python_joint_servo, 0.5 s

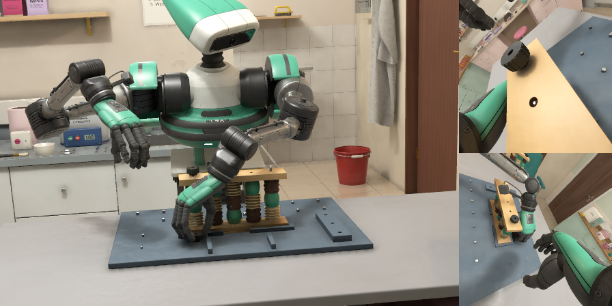R joints 85 58 -52 97 90 -79 -9, 561 -226 193, 0 -1 -100, 71 71 0, 64, tips 15 7 124, 21 86 125, 4 86 125, -13 87 122, -28 89 109. L joints 89 0 -72 39 97 -68 -53, 622 -90 31, -1 1 -100, -8 100 1, 19, tips 15 -31 124, 21 -64 125, 4 -65 125, -13 -60 122, -28 -63 109. Torso joints 189. Base. Camera 1998 -119 490, -98 8 -20, 9 99 -5
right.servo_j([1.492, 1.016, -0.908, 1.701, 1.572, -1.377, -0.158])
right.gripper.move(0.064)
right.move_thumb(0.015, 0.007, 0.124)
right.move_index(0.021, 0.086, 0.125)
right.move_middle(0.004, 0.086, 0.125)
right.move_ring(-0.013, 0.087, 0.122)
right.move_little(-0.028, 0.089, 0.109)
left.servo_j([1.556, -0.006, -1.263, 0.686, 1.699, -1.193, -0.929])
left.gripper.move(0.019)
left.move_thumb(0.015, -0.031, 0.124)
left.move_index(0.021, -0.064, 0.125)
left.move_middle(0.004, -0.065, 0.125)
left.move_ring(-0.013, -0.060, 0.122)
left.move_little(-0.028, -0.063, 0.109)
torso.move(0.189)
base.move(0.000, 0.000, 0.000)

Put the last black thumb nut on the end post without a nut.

right.servo_j([1.490, 1.015, -0.909, 1.701, 1.571, -1.376, -0.158])
left.servo_j([1.641, 0.077, -1.284, 0.824, 1.736, -1.229, -0.795])
left.gripper.move(0.004)
left.move_thumb(0.016, -0.041, 0.120)
left.move_index(0.020, -0.057, 0.123)
left.move_middle(0.004, -0.062, 0.124)
left.move_little(-0.028, -0.062, 0.109)
